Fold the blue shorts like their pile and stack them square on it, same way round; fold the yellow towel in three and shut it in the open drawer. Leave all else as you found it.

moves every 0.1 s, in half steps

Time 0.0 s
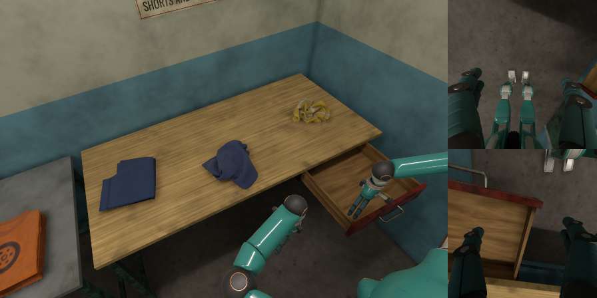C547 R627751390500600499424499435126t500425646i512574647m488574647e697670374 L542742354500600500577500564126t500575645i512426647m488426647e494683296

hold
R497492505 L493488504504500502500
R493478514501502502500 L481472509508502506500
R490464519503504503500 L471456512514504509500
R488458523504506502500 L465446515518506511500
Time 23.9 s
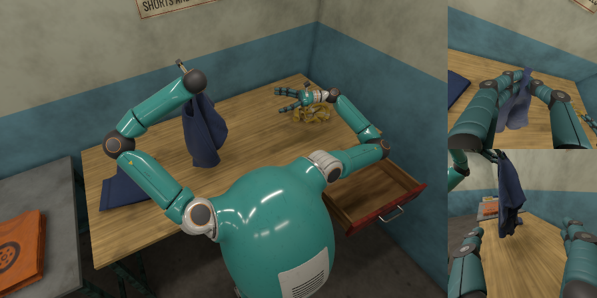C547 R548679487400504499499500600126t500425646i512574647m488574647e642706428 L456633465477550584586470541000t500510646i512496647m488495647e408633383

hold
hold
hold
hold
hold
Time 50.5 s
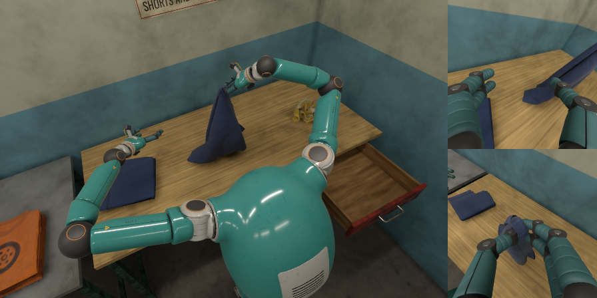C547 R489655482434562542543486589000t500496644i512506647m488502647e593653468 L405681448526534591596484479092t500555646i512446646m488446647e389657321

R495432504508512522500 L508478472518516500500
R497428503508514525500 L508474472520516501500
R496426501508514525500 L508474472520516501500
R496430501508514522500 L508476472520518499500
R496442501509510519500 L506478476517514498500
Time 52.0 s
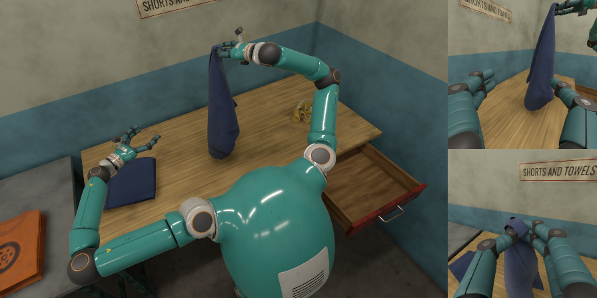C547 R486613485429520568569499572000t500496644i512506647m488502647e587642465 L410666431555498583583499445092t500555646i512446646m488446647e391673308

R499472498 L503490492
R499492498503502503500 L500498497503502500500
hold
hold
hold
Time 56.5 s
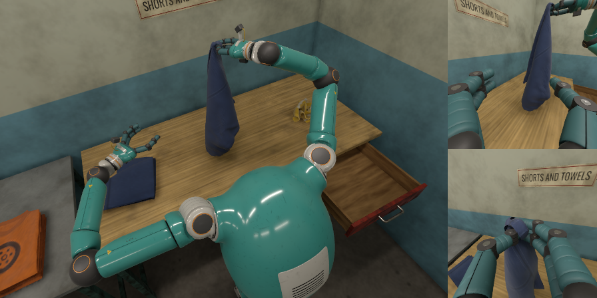C547 R486611485430517569570500571000t500497644i512506647m488502647e586641465 L410665430557497582582501443092t500555646i512446646m488446647e391676309

hold
hold
hold
hold
hold
hold
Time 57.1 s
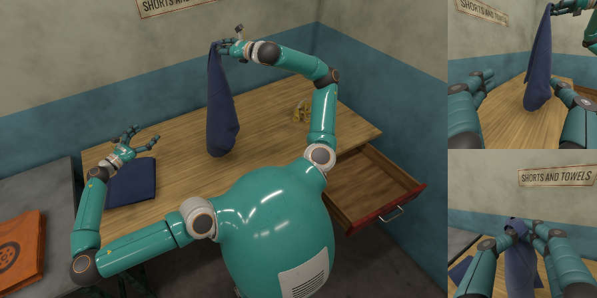C547 R486611485430517569570500571000t500497644i512506647m488502647e586641465 L410665430557497582582501443092t500555646i512446646m488446647e391676309

R503498497500496500500 L502502506495500497500
R505496493500490500500 L505504514486500493500
R508494493498488501500 L506506519483500493500
R506496492498488501500 L507508520484502490500e496458517
R503496492500486500500 L507508520482502489500e496454520
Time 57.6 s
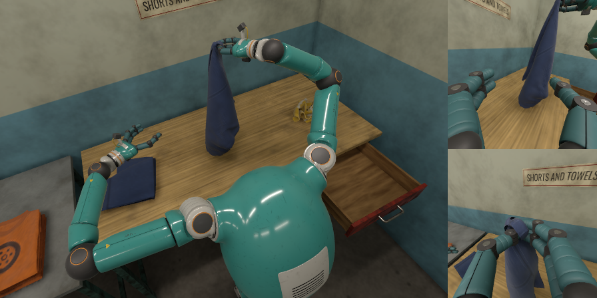C547 R487610483425518563564500577000t500497644i512506647m488502647e589643465 L411667434557502582582490443092t500555646i512446646m488446647e390669312

R505494490500486500500 L506508522481500490500e497460521
R508494491500486500500 L507508523481500490500e497464527
R508496491500484500500 L508510525478502490500
R508494491501482502500 L508508527478502490500
R508494491500482500500 L508510527477500488500
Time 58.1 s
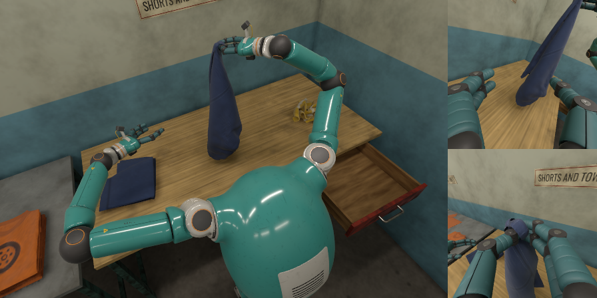C547 R488609480416518552552500585000t500497643i512506647m488502647e594645465 L413669440559513580579471446092t500555646i512446646m488446647e389659319

R506494489500482500500 L508510527475500487500
R507492486498482501500 L507510529475502487500e494478539
R508494488498482501500 L508510530475502487500e494484542
R508494488501482502500 L509514532475502487500
R508492488501480502500 L509510532475502487500
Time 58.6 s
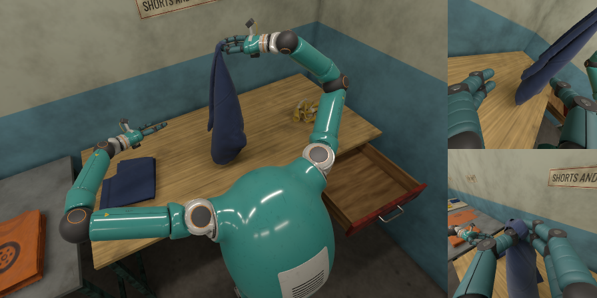C547 R490607476409517537537500593000t500497643i512506647m488502647e597649465 L416673448563523574573450454092t500555646i512446646m488446647e388653330

R508494488500480500500 L509512532474500485500
R508494488500480500500 L509512532474500485500
R507492486500480500500 L509512532473502487500
R508494488500480500500 L509512532474502488500
R508494488500480500500e501508502 L509512532475502487500e502492551
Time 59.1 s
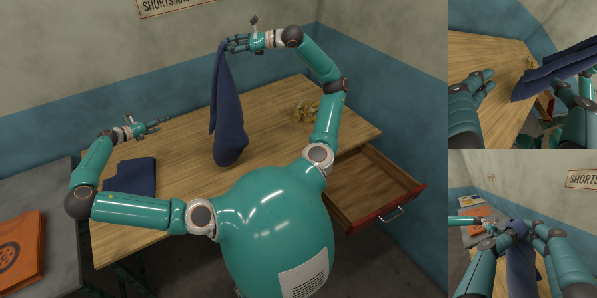C547 R492606472403518519519500598000t500497643i512506647m488502647e598652466 L418676457567533566565431469092t500555646i512446646m488446647e388647344

R506494489498480501500 L509512532474502485500
R505494488498480501500 L509512532474500485500
R505498488499482498500 L509512532475500487500
R507494486500482500500 L508512530475502487500
R506492489500482500500 L508510527477502488500
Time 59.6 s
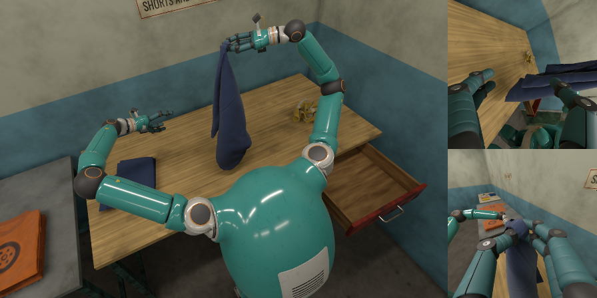C547 R494604468402517501501500600000t500497643i512506647m488502646e596654467 L421680465573539556555417486092t500555646i512446646m488446647e390645359

R505496490500482500500 L508510527477502488500
R506494489500482500500 L508510527478500490500
R506494489500484500500 L508512527478500490500
R505494488500484500500 L507510526480502489500
R503496492498486501500 L507510523482502489500
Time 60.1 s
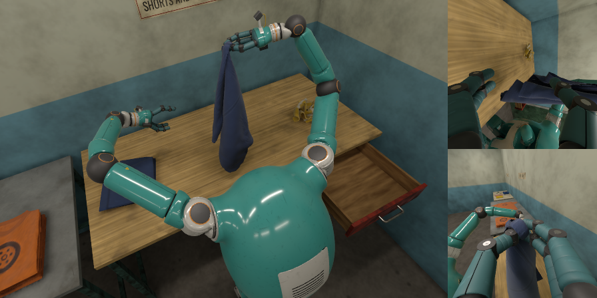C547 R496603465403518486485500599000t500497643i512506647m488502646e592656469 L423683472578542546546411504092t500555646i512446646m488446647e394646373

R503496492498486501500 L507508523484500490500e518504545
R503494492500488500500e491500502 L506508522482500492500
R503496492500488500500e491500502 L506506519483500493500
R505492490500490500500 L506502516488500492500
R500502497499494498500 L502512509
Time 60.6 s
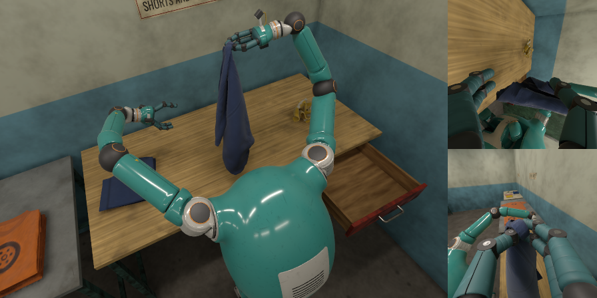C547 R497602463405518475474500597000t500497643i512507647m488502646e589657471 L425685478582542539539409518092t500555646i512446646m488446647e399648384

L498500504499500498500
hold
L502500499
hold
hold
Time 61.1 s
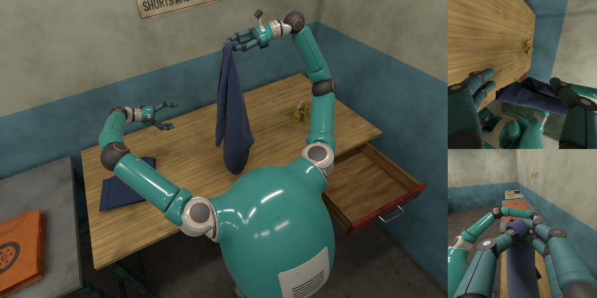C547 R497602463405518474473500596000t500497643i512507647m488502646e588657471 L425685478582542539538409518092t500555646i512446646m488446647e399648385

hold
hold
hold
hold
hold
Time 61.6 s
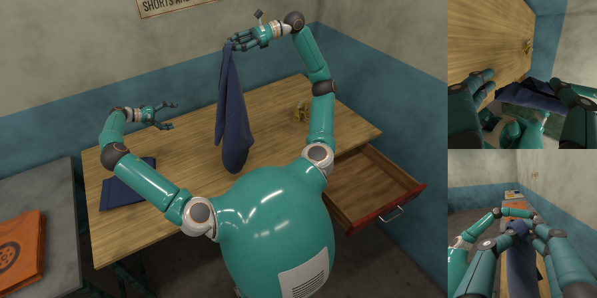C547 R497602463405518474473500596000t500497643i512507647m488502646e589657471 L425685478582542539538409518092t500555646i512446646m488446647e399648385

hold
hold
hold
hold
hold
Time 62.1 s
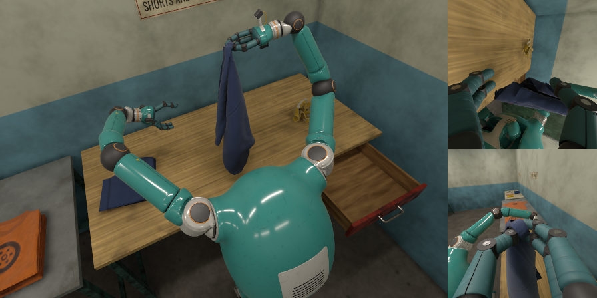C547 R497602463405518474473500596000t500497643i512507647m488502646e589657471 L425685478582542539538409518092t500555646i512446646m488446647e399648385

hold
hold
hold
hold
R500500500
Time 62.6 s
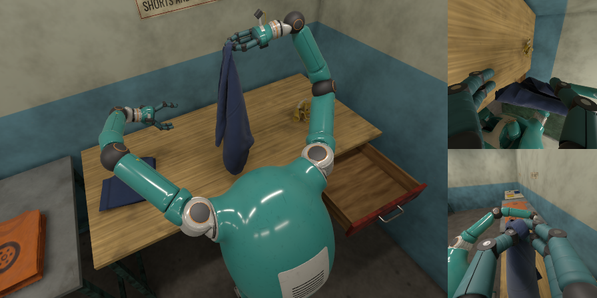C547 R497602463405518474473500596000t500497643i512507647m488502646e589657471 L425685478582542539538409518092t500555646i512446646m488446647e399648385

hold
hold
hold
hold
hold
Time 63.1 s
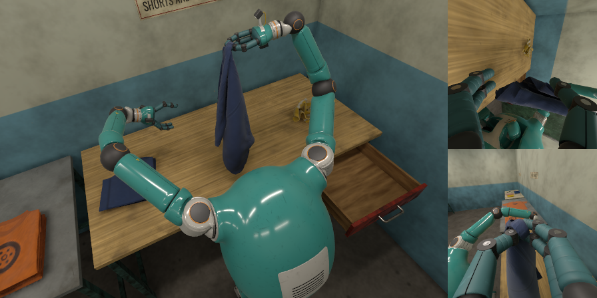C547 R497602463405518474473500596000t500497643i512507647m488502646e589657471 L425685478582542539538409518092t500555646i512446646m488446647e399648385

hold
hold
hold
hold
hold
L506496500493500498500t500495500i500505500m500507500
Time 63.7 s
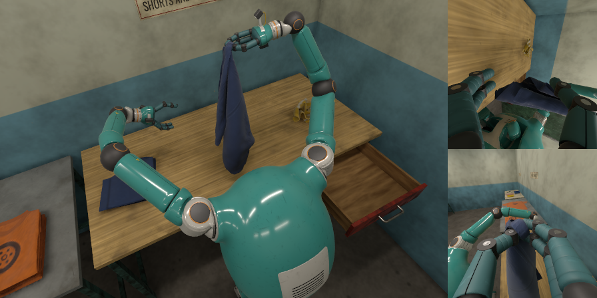C547 R497602463405518474473500596000t500497643i512507647m488502646e589657471 L425685478582542539538409518092t500555646i512446646m488446647e399648385

L513494499483498496500m500510500
L516492500479498494500i500505500m500504500
L518492500481496493500i500505500m500504500e501500504
L520490501479496494500t500499500i500505500m500503500e502500506
L518490500476496494500t500498500
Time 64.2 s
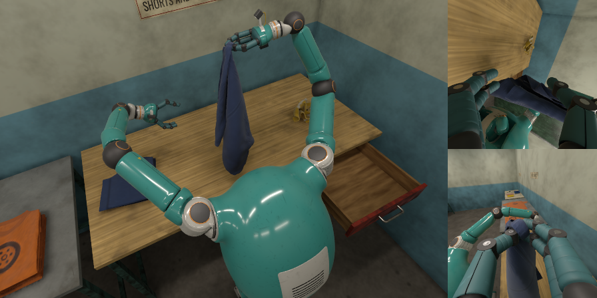C547 R497602463405518474473500596000t500497643i512507647m488502646e588657471 L429684478583545534533412535080t500550646i512453646m488454647e401648387

L523486499475496493500t500496500
L523490499474496491500t500496500
L524490500472496490500t500498500i500503500m500502500
L524490500471496491500t500493500i500508500m500507500
L526490499471496491500t500499500i500502500m500502500
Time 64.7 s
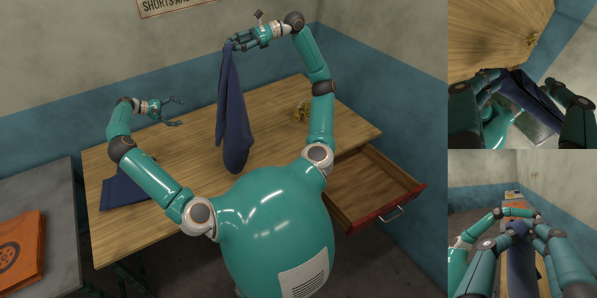C547 R497602463405518474473500596000t500497643i512507647m488502646e588657471 L435681478585546526525421556073t500547646i512456646m488456647e404646391

L525488502471496491500i500498500m500498500
L527488500470494489500
L527488500468494491500
L526488499468496491500
L526488499470496489500
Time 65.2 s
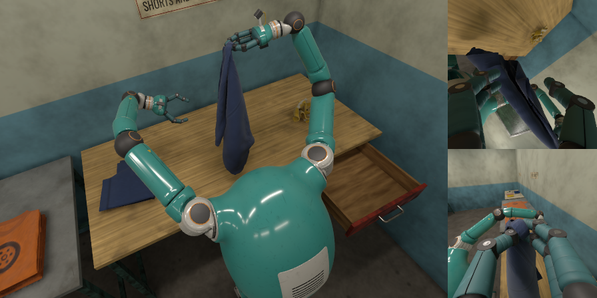C547 R497602463405518474473500596000t500497643i512507647m488502646e588657471 L442677477588545517516439577072t500546646i512456646m488456647e409646396

L527490500470494489500
L527490500470496489500
L526488499470496489500
L524490500471496491500
L523490499472496492500
